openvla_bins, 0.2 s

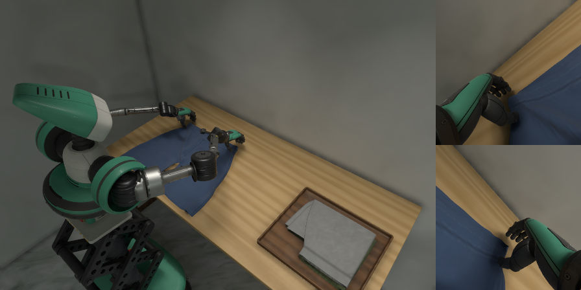R 88 1 1656, 29 64 71, 55 -72 43, 51, tips 15 14 124, 21 80 125, 4 80 125, -13 80 122, -28 82 109. L -168 -130 1829, 20 63 75, -70 63 -34, 52, tips 15 -13 125, 21 -80 125, 4 -80 125, -13 -80 122, -28 -82 109. Base. Camera 1930, -5 -74 -67

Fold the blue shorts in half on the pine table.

128 127 126 128 128 128 136 128 128 128 128 128 128 128 128 128 128 128 128 128 128 128 128 126 126 128 128 128 137 128 128 128 128 128 128 128 128 128 128 128 128 128 128 128 128 128 128
